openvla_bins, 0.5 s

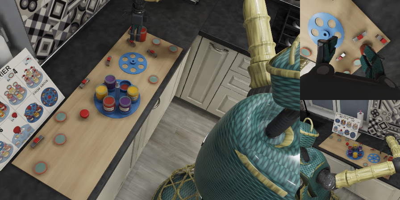R -74 -357 1413, -11 55 83, 12 -82 56, 77. Base. Camera 2036, 11 -54 -83

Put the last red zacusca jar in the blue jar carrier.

151 85 173 122 156 172 174 128 128 128
